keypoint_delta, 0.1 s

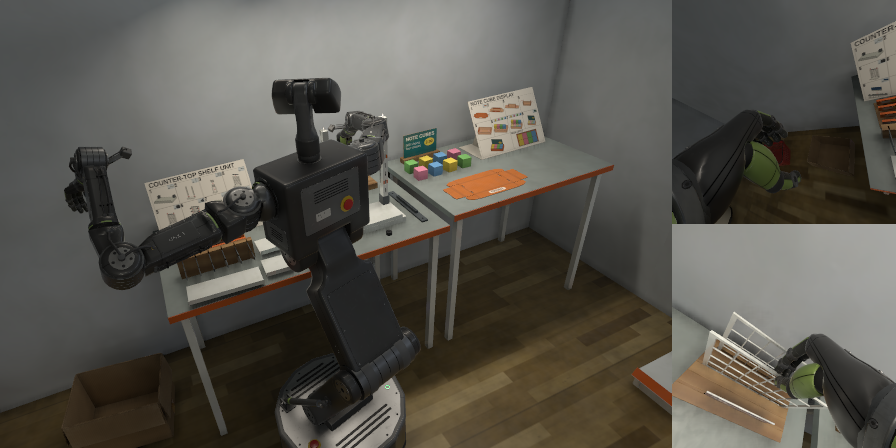R -26 863 1993, 0 100 1, -40 -1 92, 0, tips 15 40 125, 23 55 125, 6 55 125, -10 41 59, -21 40 53. L -727 604 1113, -7 100 6, 81 9 -57, 56, tips 15 -11 124, 21 -82 125, 4 -83 125, -13 -82 122, -27 -85 109. Base. Camera 1798, -4 53 85, 100 7 0

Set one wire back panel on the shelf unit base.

R500483500502499496498499504t501512496i499495498m500495498r500500499l500500499 L500500499503501499496500504t500501500i500500500m500500500r500501500l500500499 B500500500
